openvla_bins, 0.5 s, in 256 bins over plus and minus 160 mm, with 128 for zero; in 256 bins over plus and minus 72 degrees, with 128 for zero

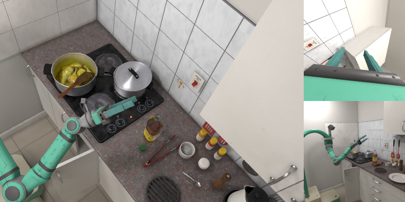R -82 2 1167, 91 -38 -15, -7 22 -97, 78. Camera 2394, 16 -52 -84

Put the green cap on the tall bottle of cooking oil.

123 192 211 143 90 148 143
